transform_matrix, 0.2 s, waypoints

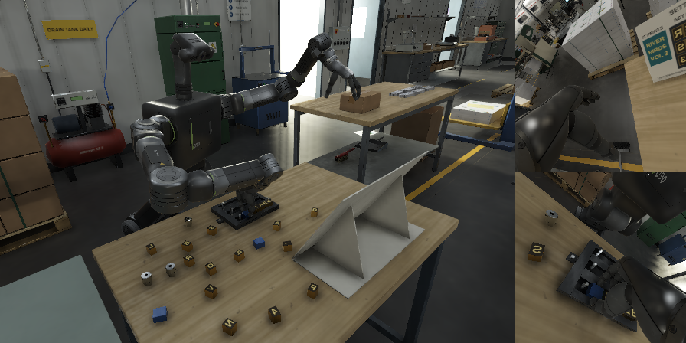R 348 -125 34, -1 0 -100, -92 39 0, 14, tips 15 27 124, 15 68 125, 6 45 63, -10 43 56, -22 41 51. L 540 339 356, 0 0 -100, -100 1 0, 96, tips 15 12 123, 21 -106 124, 4 -106 125, -13 -107 122, -28 -104 102. Base. Camera 823 -905 612, -43 79 -42, 88 46 -4
right matrix: -0.395 -0.919 -0.005 0.348 -0.919 0.395 -0.002 -0.125 0.003 0.004 -1.000 0.034; gripper: 0.014; thumb: 0.015 0.027 0.124; index: 0.015 0.068 0.125; middle: 0.006 0.045 0.063; ring: -0.010 0.043 0.056; little: -0.022 0.041 0.051
left matrix: -0.009 -1.000 0.001 0.540 -1.000 0.009 0.002 0.339 -0.002 -0.001 -1.000 0.356; gripper: 0.096; thumb: 0.015 0.012 0.123; index: 0.021 -0.106 0.124; middle: 0.004 -0.106 0.125; ring: -0.013 -0.107 0.122; little: -0.028 -0.104 0.102
base: 0.000 0.000 0.000

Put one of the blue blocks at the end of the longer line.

right matrix: -0.395 -0.919 -0.005 0.348 -0.919 0.395 -0.002 -0.125 0.004 0.004 -1.000 0.040; gripper: 0.021; thumb: 0.015 0.020 0.124; index: 0.015 0.073 0.125; middle: 0.006 0.044 0.067; ring: -0.010 0.041 0.060; little: -0.022 0.041 0.053
